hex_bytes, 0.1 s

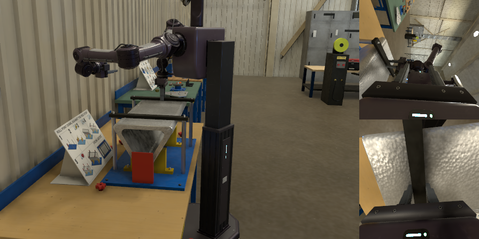R -95 415 1996, 0 100 0, -12 0 -99, 34. L -347 209 1851, 58 -2 81, -1 -100 -1, 52. Base. Camera 715, 0 27 96, 100 -2 0

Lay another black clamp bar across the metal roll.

8047FF81E800800800FD3800800800800800800878800800800
